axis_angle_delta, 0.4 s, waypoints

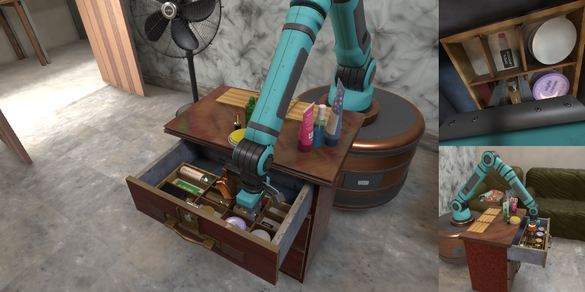R 825 154 478, 0 0 -100, 96 28 0, 25. Camera 1217 555 1152, -47 -65 -59, -77 63 -8

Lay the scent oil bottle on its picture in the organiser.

position: 0.0 0.1 -0.5; rotation: 0.86 -0.45 -0.25 0.1; gripper: 2.1
